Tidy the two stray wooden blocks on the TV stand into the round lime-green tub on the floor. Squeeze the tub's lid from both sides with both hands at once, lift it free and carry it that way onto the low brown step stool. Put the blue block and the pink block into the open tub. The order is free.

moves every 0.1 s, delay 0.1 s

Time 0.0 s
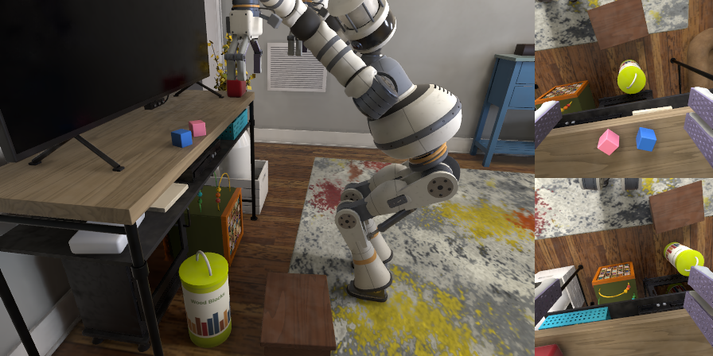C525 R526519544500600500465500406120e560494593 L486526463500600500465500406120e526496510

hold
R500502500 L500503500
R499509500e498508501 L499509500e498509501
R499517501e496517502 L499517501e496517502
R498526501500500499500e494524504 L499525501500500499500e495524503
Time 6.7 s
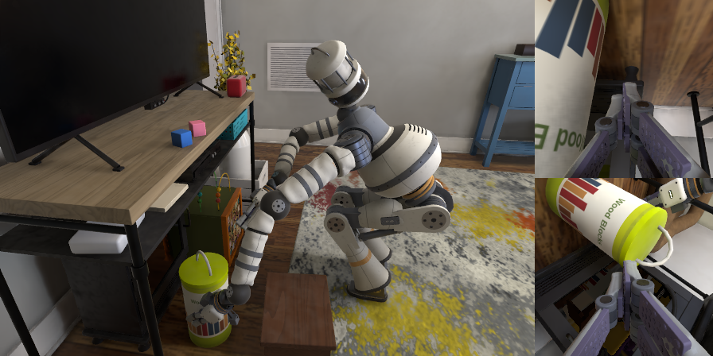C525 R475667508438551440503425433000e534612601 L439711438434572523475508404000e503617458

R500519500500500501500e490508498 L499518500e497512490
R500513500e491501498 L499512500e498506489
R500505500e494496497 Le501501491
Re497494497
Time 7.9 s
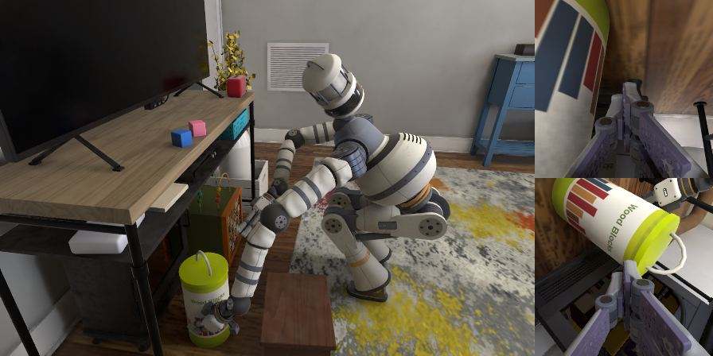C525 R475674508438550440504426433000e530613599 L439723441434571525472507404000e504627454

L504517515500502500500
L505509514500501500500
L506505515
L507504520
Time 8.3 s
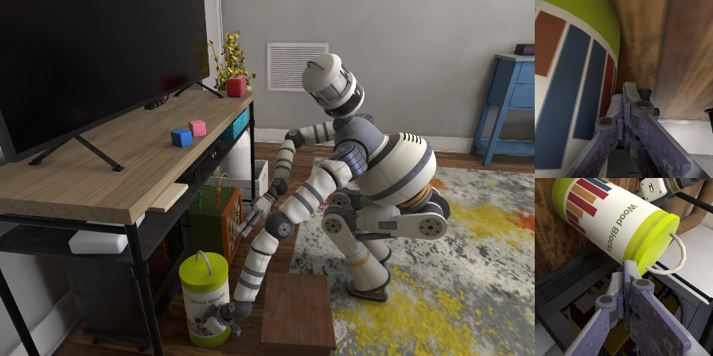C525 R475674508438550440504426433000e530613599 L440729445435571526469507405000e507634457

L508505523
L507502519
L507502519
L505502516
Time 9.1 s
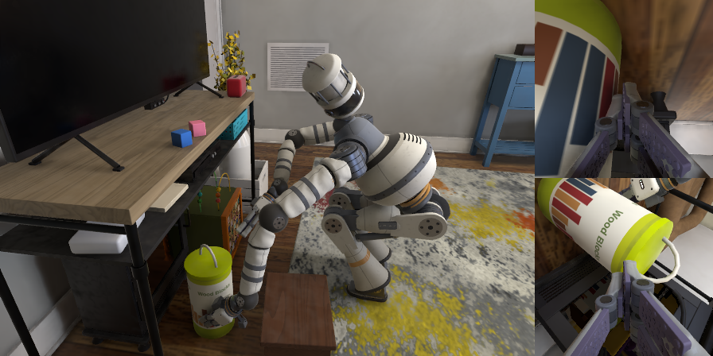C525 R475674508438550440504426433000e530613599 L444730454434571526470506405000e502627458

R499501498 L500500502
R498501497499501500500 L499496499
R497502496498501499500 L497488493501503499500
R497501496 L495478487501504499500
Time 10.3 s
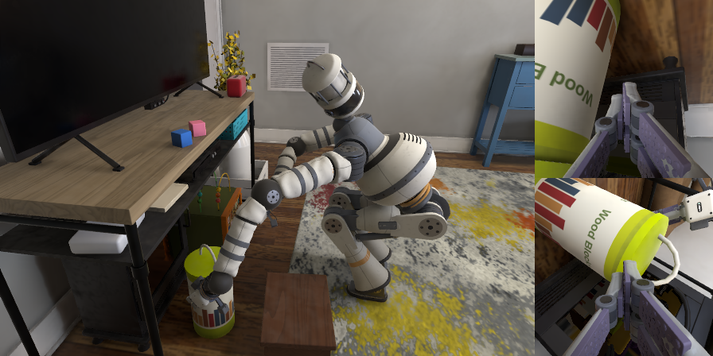C525 R470676502436546439500420440000e531620594 L438697447454577545443514419000e498605453

R497502495497502500500 L491452507501512496500
R497501495 L493458507501510496500
R498502496498501500500 L495468506501508497500
R498502497 L496479504501505498500
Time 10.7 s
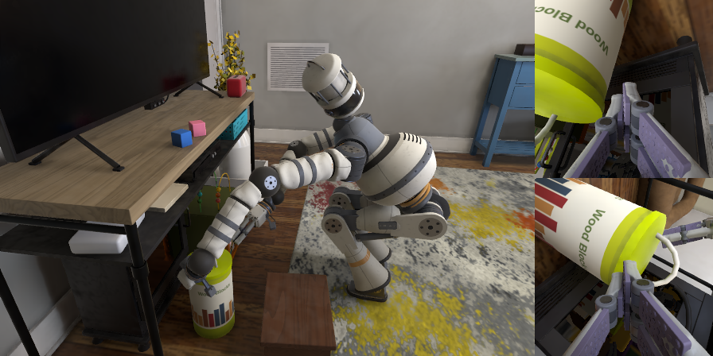C525 R469677500434544438498418443000e533624592 L434679449466578552433518428000e496596455

R498501498 L498490503
L499497502500501500500
L500500501
hold
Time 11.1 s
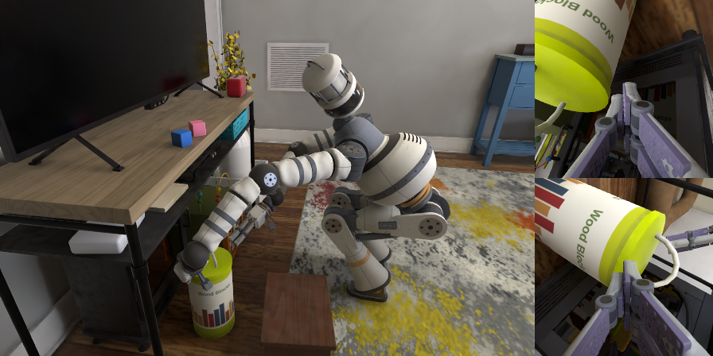C525 R469677499434543438498417444000e533625590 L434675450469579553431520431000e496594456

hold
R498503500499501499500 L499503502501501500500
R496506499498501499500 L497506504
R493512498496501499500 L496512508501502501500
R490515497495501499500 L495515512501503501500
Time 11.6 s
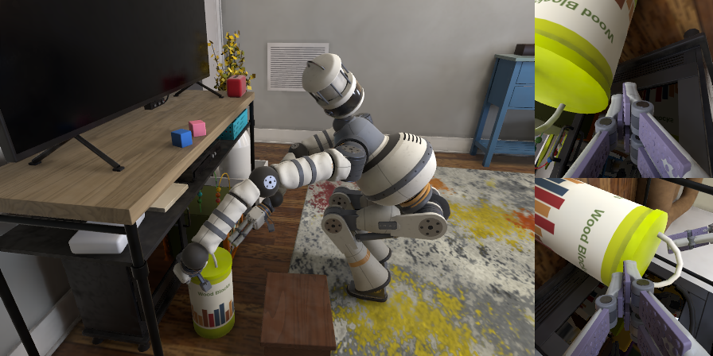C525 R467679499434542438497416446000e534628589 L433677451469578555429520432000e496597456

R489516495496502499500 L497515514501503501500
R488512493497501499500 L500512514501502501500
R490507491 L503507512501501501500
R491504491499501500500 L506503511
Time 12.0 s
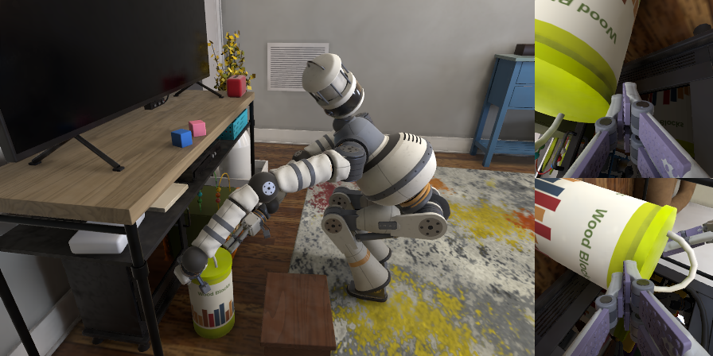C525 R463684497434541437495414450000e537633584 L432682456470577557427520435000e495601457

R494501493 L506500508
R496500494 L506500507
R496498495 L505499506
R497495496 L504497505
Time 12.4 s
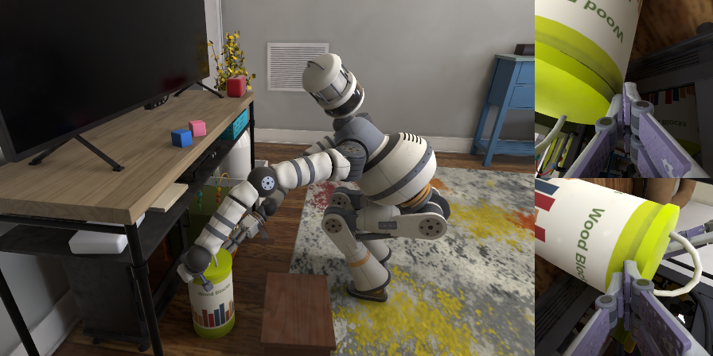C525 R461685495434540437494413451000e539634579 L434682458469577556428519434000e494597459

R497489496 L503491504
R498484496 L503487504
R498481497 L502484504
R498482497500500500500 L502484503
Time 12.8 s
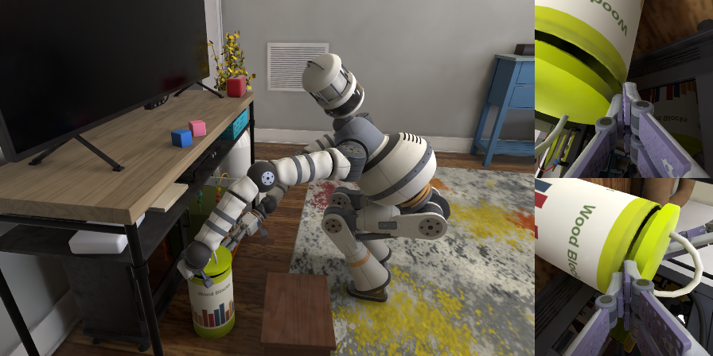C525 R461681495434540437494413450000e537631580 L434678458469577556428519434000e494594459

R498485497 L503487503e499489504
R498490498 L503492502e499494504
L502496503
R498497497
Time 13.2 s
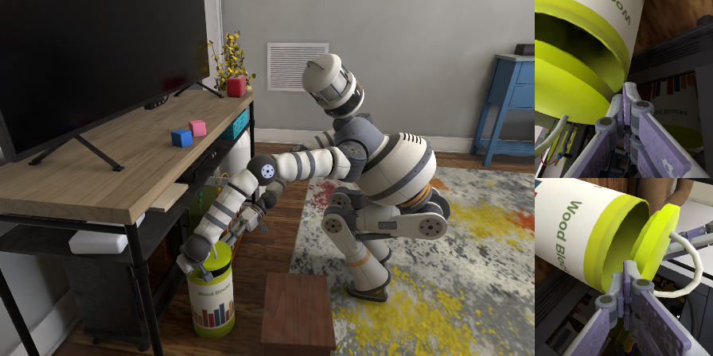C525 R461676495434541437494414450000e534626582 L434673458469577556428519434000e494589460

R498498497
hold
hold
R502499497 L507501501501500499500
R506499497500498500500 L512501500501499499500
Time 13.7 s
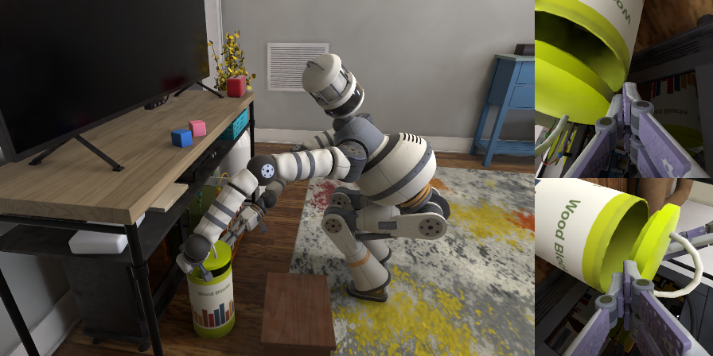C525 R461676495434541437494414450000e534626582 L434673458469577556427519434000e494589460

R512498496500496500500 L521500497501497500500
R518498495500494500500 L530500495500495500500
R525499494501492500500 L541500492500493499500e507472497
R531499493501491500500 L549501491501492499500e505476503
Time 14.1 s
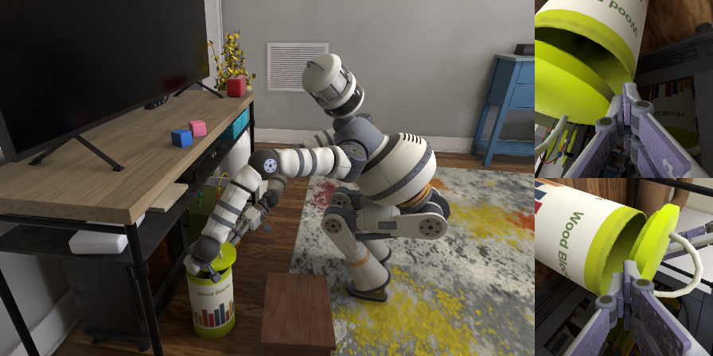C525 R466676494437541434496414450000e533625585 L440673456466576554431519430000e496582458

R534499492501490500500 L554501490501491499500e501482510
R536499491501489499500 L555501490501490499500e498489513
R535499491501488499500 L555500490501490499500e495496515
R536500490501489499500 L556502490501490499500e492506515
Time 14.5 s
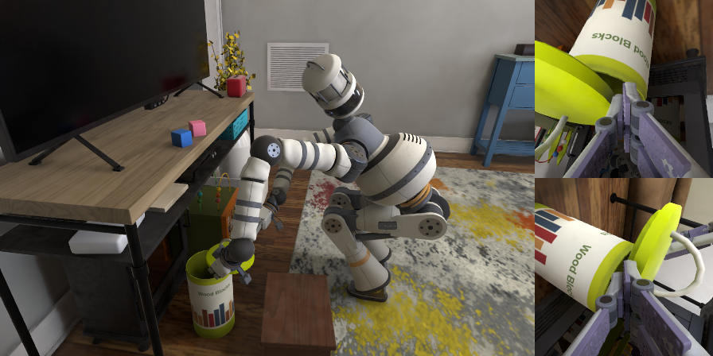C525 R481676492448544426503415447000e532622593 L462673451457577548444518419000e497574462

R536502490501489500500 L556504490501490499500e490516513
R537504489501489500500 L555506491501490499500e490526508
R536508489500490500500e501501500 L553510492501491499500e491535503
R535513489500490500500e505513499 L551514492501492499500e496537493
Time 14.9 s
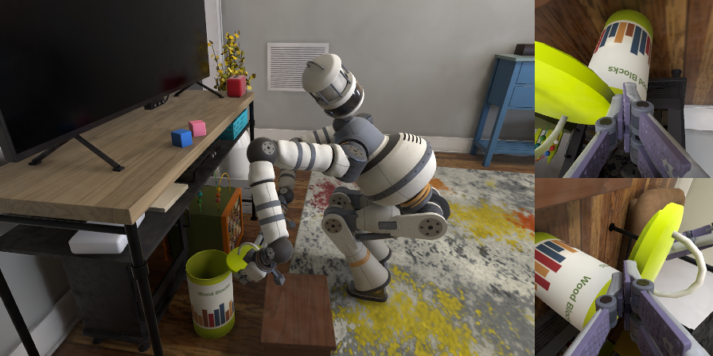C525 R493677490458545421509416447000e532621595 L480674446450577541455518412000e494579465

R534518489501491500500e508520498 L548519492501493499500e503533481
R533522489501492499500e510523496 L546523493501494499500
R532526489501494499500e511523494 L544527494501494499500
R531528490500494500500e513525493 L541529495501495499500
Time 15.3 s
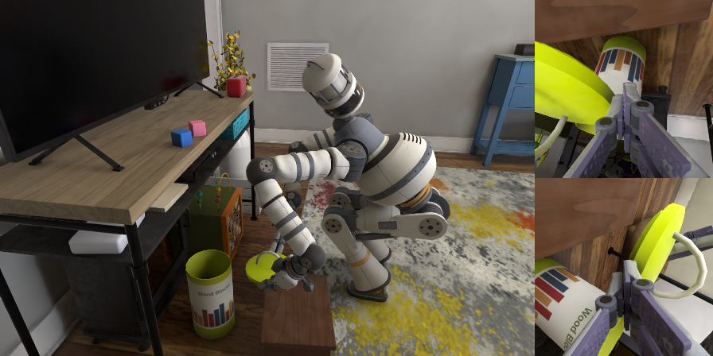C525 R507684487468547417515417447000e534627595 L499681442446577535466518408000e495592458

R530530490500494500500 L539531495501495499500
R528530491500495500500 L537532496501496499500
R525530491500496500500 L532530496500496499500e524527473
R522527492500496500500 L527528497500497499500e517529485
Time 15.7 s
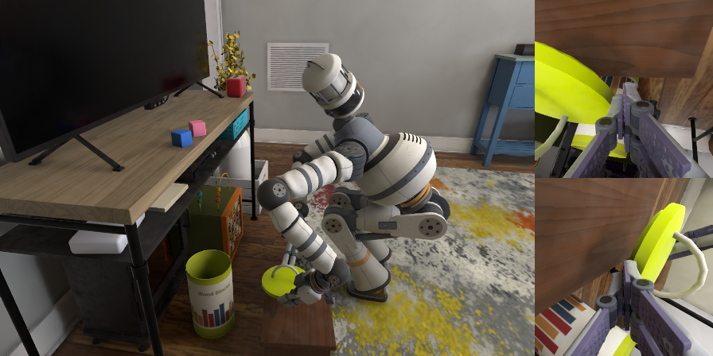C525 R518695485474547416519417448000e540637593 L514693439443577531474519405000e503602444

R516524494 L520525498500498499500e512529494
R511521495500498500500 L514522500e508523498
R506516496 L507517501e505516500
R503512496 L504512502e503511501
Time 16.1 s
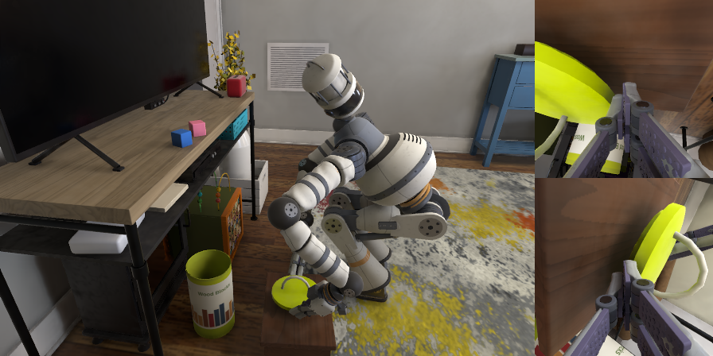C525 R525705483478548415521417448000e546645590 L522703437442577528477518404000e510613439

R502507497 L501508502
R501503497 L500505503
R500501497
hold
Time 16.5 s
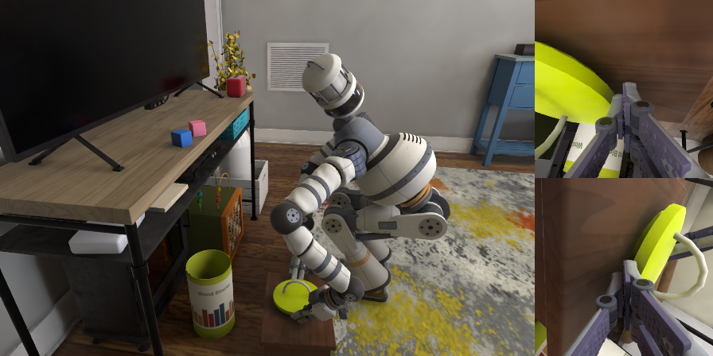C525 R525709483478548415521417448000e549648590 L523707437442577528478518404000e511616439

hold
hold
R500499496 L500501502
R500501496 L500502502
R500502496 L500503503
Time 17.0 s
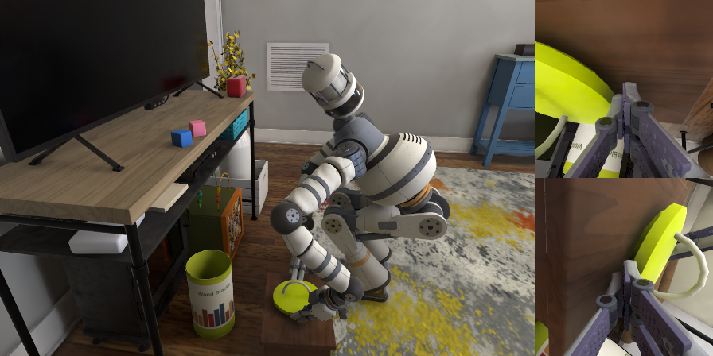C525 R525710483478548415521417448000e549648589 L523707437443577528478518404000e511616439

R500501497 L500503503
R500500497
hold
hold
R500501497 L500502503
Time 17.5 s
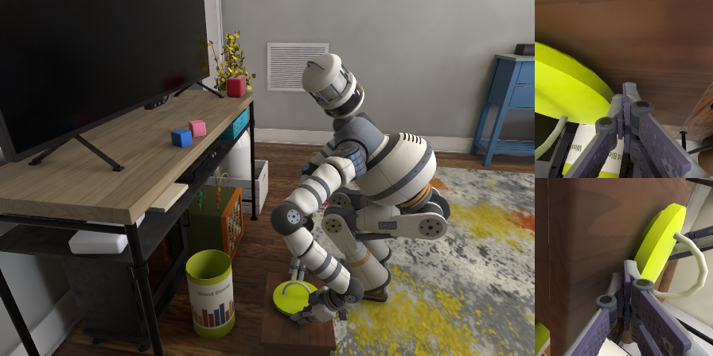C525 R525710483478548415521417448000e549649589 L523708437443577528478518404000e511616439

R500502497 L500503503
R500504497 L500504503
R500505497 L500505503
hold
hold
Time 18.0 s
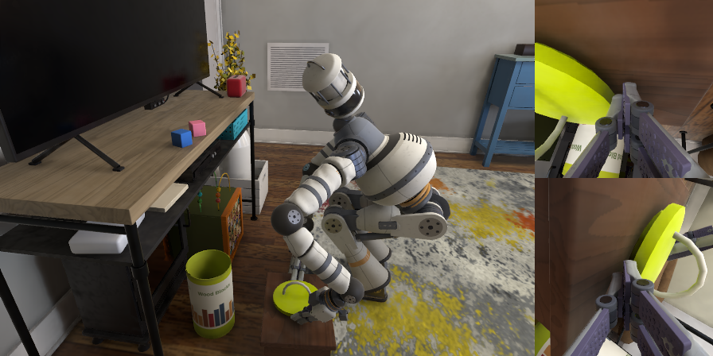C525 R525710483478547414522417449000e550649589 L523708437442577528478518404000e511617439

R501504498 L500504501
R501503500 L500503499
R501500505 L500501495
R501497509 L499497490
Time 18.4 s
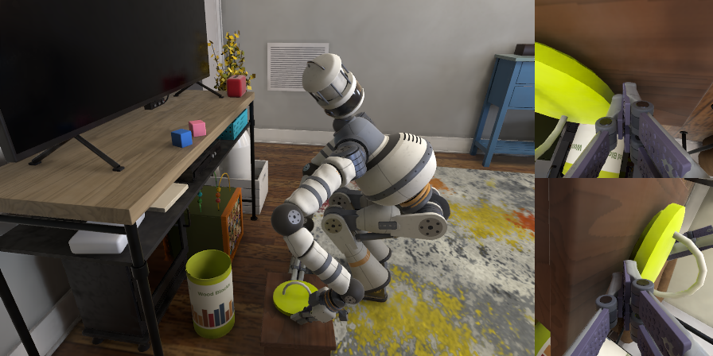C525 R525710483478547414522417449000e550649589 L523708437443577529477519404000e511617439

R501490514 L499491486
R502484515 L499484485
R501479516 L498479485
R501477514 L498477485
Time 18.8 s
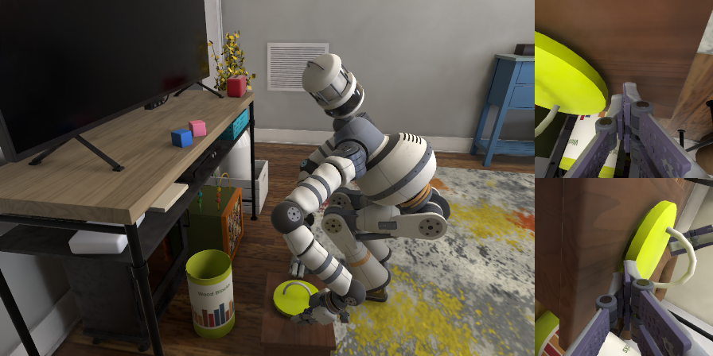C525 R526706489478547415521417448000e548647595 L523704432443577529477519405000e511615438

R501481511 L499481489
R500487507 L499487492
hold
R500498501
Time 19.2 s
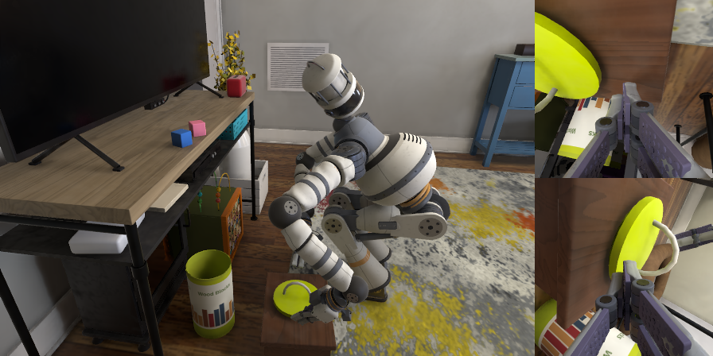C525 R526699493478548415521417448000e543641601 L522697428443577529477519405000e510611438

L500500500
hold
hold
R500498500 L500498500
R500493500e498491499 L500494500e503488496
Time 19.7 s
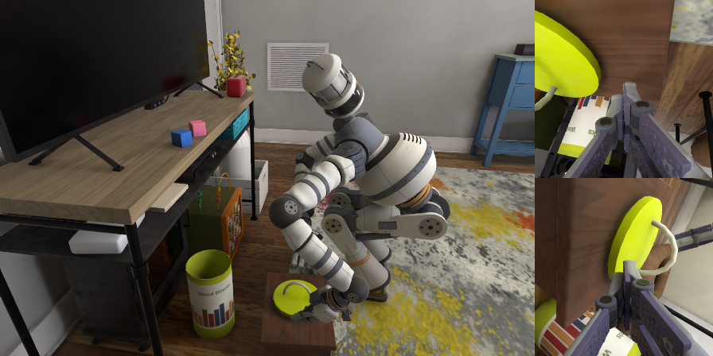C525 R526699493478547415521417448000e543640601 L522697427443577529477519405000e510611438

R500486500e498482498 L500486500e505477493
R500477500e498474498 L500478500e506468493
R500471500e497468499 L500471500e504466496
R499472500e500469498 L499472500500500501500e505468497
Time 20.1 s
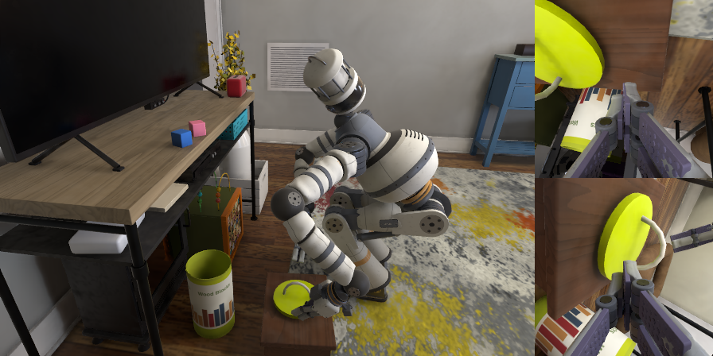C525 R526692493478547415521417448000e542634601 L522691428443577529477519405000e511603436

R499474500e503471498 L499474500e506469497
R499477500501500501500e506474498 L499477500e508469496
R500476500e506474498 L500476500e507468496
R500477500500500500500e507475498 L500478500e508469496
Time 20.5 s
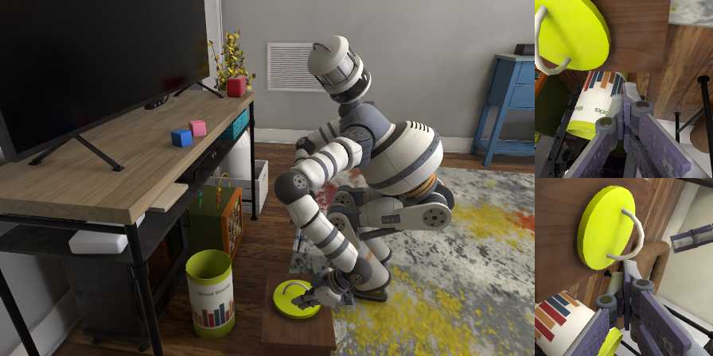C525 R526682493478548415522418448000e543622600 L522680427442576529477518404000e513590435

R500476500e507474498 L500476501e508468496
R500478500e508475498 L500477500e508468496
R500478500e508476498 L500478500e508468496
R500482500e510480498 L500482500500500499500e510471494
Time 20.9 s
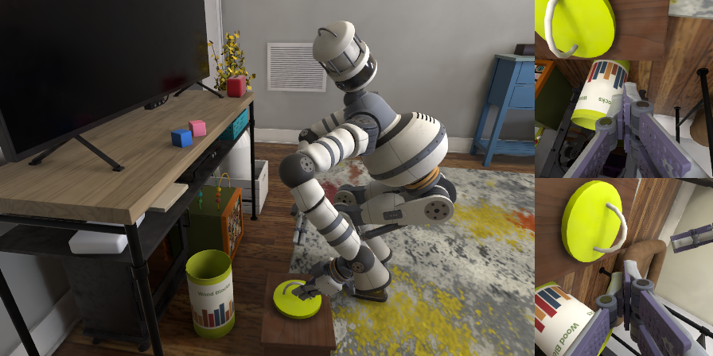C525 R526672493478548415522417448000e546610599 L522670428442576529477518405000e517575433

R501489500500500499500e512487497 L501489500e511476492
Re508495498 Le508487494
hold
hold
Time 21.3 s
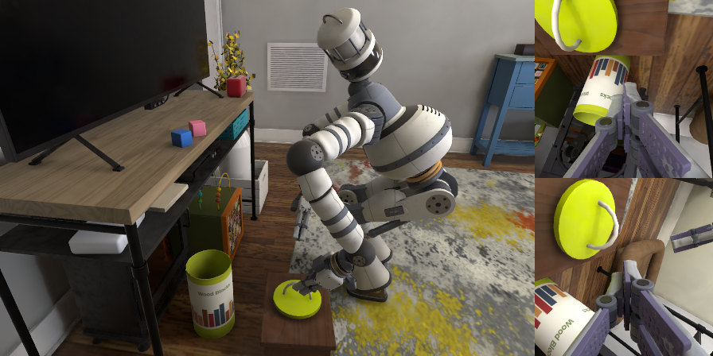C525 R526669493478548415521417448000e549607598 L522667427443577529477519404000e520569431

hold
hold
R500502504500500500540 L498495501500501499540
R500506509500500500540 L496488502499502499540
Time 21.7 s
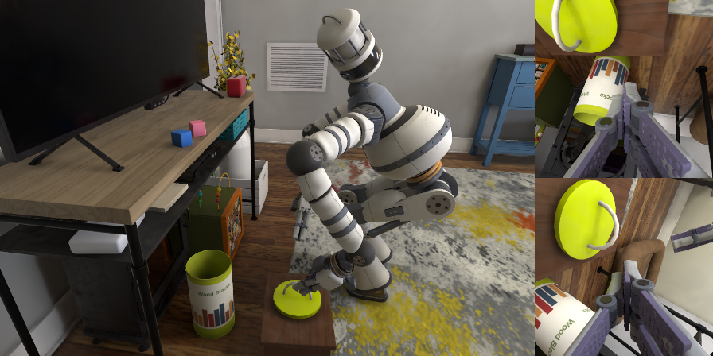C525 R526669493478548415521417448000e549607599 L522667428443577529477519405000e520569431

R499511517500500500540 L489478506498504499540
R498515525500500500540 L482469511498504499540
R498519531500500500540 L473462515498504499540
R498521534500500500540 L467458518498503500524
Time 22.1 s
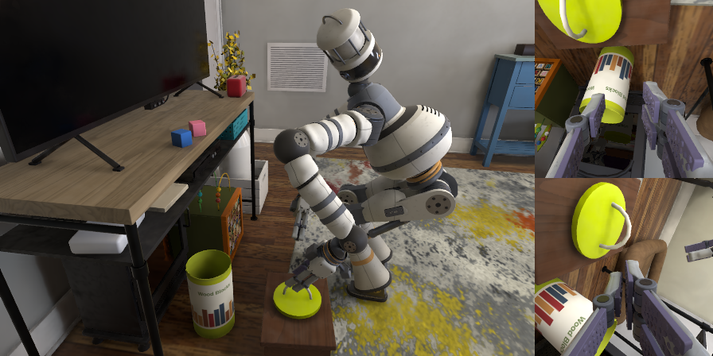C525 R526674500478548415521417448011e553610603 L517658431446579530473517405044e513564439

R498523535500500500540 L464456519498503500500
R498523536500500500527 L464454519498503500500e478471556
R498523536 L466452517498503500500e483473559
R498523536 L468451515498503500500e488479559
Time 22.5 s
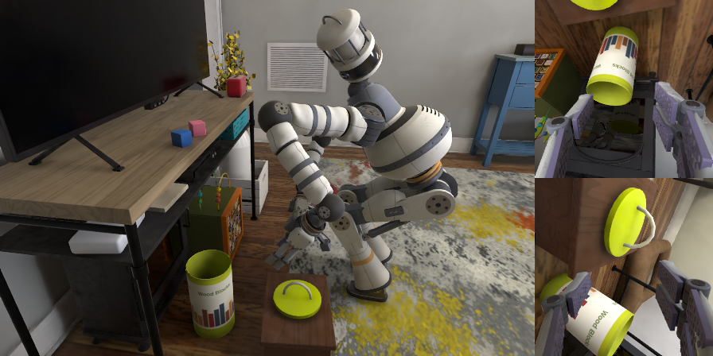C525 R525683514479548415521417448070e562617612 L504640438448581529469514406064e503551458

R498522535 L470450513498503500500e494480556
R498523535 L471450513497504500500e501477550
R497521533 L472448512497505499500e507473543
R498518529 L474447510497505499500e510474538
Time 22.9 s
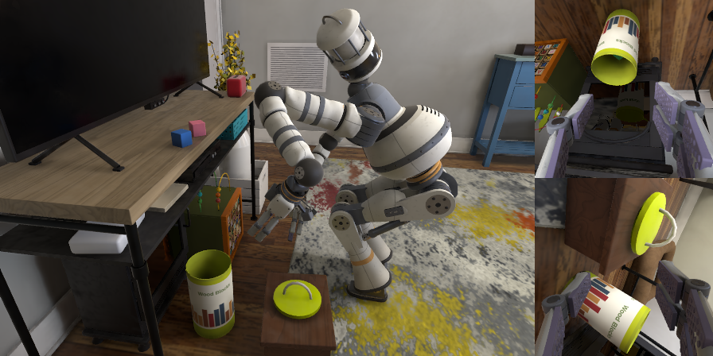C525 R524691528479548415521417448070e572622616 L492621443451583528465510407064e500542481

R499514522 L475446509497505498500e512477533
R499510514 L476446509497505498500e514477528
R499505507 L476445508497505498500e514479523
L476444507497505498500e514481518
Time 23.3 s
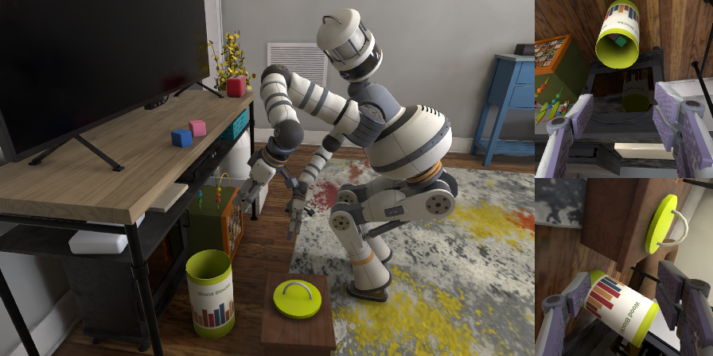C525 R524697536479548415521417448070e576624616 L483599446455585527459507409064e505533495

L477445507497505498500e513483513
L476446508497505498500e512484508
L474446509496505498500e510486505
L472448510496505498500e508488501
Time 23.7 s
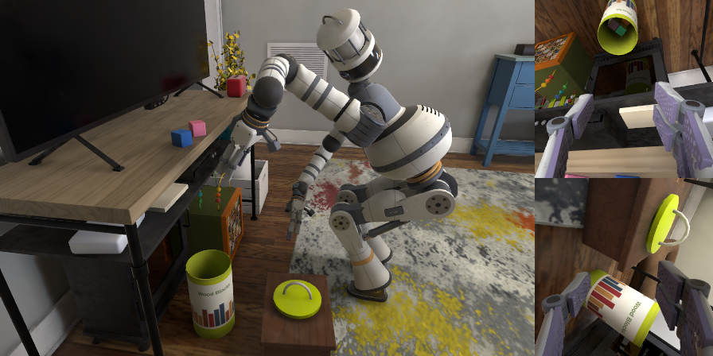C525 R524697536478548415521417448070e576624616 L474578449460588525453504412064e510526500

L469450512496505498500e506491497
L466453514496505498500e504492492
L461460517496505497500e500496488
R500499500 L457469519497504497500e497499483
